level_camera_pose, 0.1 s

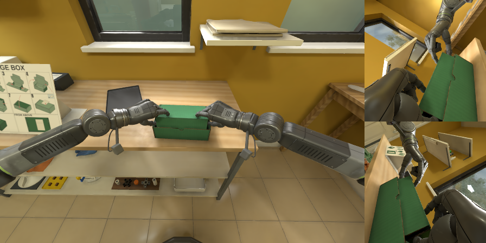R 86 367 392, -40 70 60, -80 -59 15, 30, tips 14 15 124, 15 76 125, 6 43 69, -10 40 62, -21 39 57. L -85 368 398, 42 73 54, -79 58 -17, 34, tips 15 -12 125, 15 -78 125, 6 -44 69, -10 -40 62, -22 -40 56. Base. Head 0 35. Camera 1274, 0 70 72, 100 0 0
R521592348460570560420441515030t500500500i500500500m500500500r500500500l500500500 L479592349542573554421558483034t500500500i500500500m500500500r500500500l500500500 B500500500 E500500

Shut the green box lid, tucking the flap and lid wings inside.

R521593348477576560408462513027t500502500i500498500r499501499l500501498 L479594349525580555408538486031t501498500i501500500m500500498r500499498l501499499
